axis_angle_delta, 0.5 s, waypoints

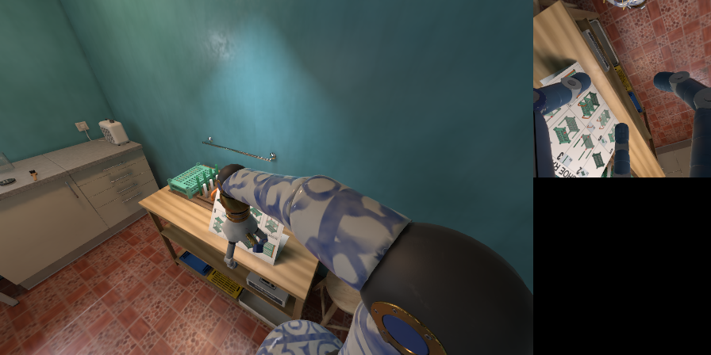R 348 187 352, 0 0 -100, 0 100 0, 74, tips 0 -45 146, 39 22 147, -39 22 147. Base. Camera 28 143 826, 83 -7 -56, -8 -100 0

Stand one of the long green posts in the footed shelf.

position: 0.0 0.0 0.0; gripper: 7.5; thumb: 0.0 0.0 0.0; index: 0.0 0.0 0.0; middle: 0.0 0.0 0.0
base: 6.7 14.3 -8.6
